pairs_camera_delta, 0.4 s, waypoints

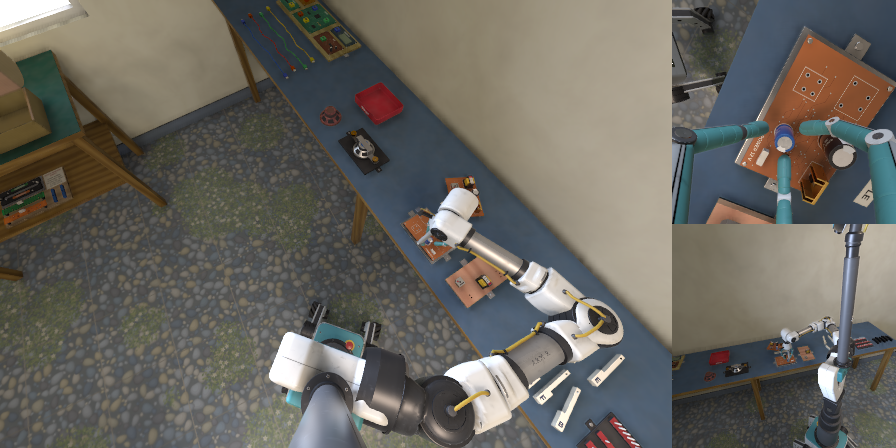R 338 58 1015, 4 36 93, 86 -49 15, 38, tips 0 -25 199, 22 13 199, -22 13 199. Base. Camera 1007, -1 -37 -93

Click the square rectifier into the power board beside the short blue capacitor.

position x=+18 y=+13 z=-40 rotation rx=+0.1 ry=+2.6 rz=+8.0 grip=+1 thumb thumb_x=+0 thumb_y=-1 thumb_z=+1 index index_x=+1 index_y=+0 index_z=+1 middle middle_x=-1 middle_y=+1 middle_z=+0 | base forward=+0 left=+0 turn_left=+0.0
